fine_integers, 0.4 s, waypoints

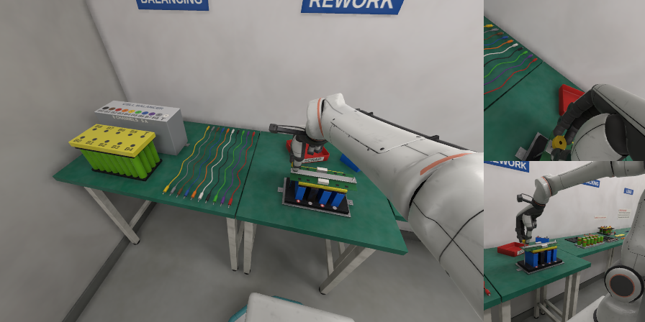R 554 96 166, 0 0 -100, 100 -1 0, 16, tips 21 45 176, 34 83 178, 9 82 178, -14 60 80, -31 59 73. Base. Camera 22 175 626, 72 16 -67, 22 -98 0
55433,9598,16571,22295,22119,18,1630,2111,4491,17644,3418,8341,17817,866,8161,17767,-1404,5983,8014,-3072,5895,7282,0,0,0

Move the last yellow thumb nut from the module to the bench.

53569,13441,20404,22289,22133,-26,130,2204,5436,17451,3307,7759,17609,912,7782,17572,-1505,6147,7932,-3072,5995,7187,-1,2,0
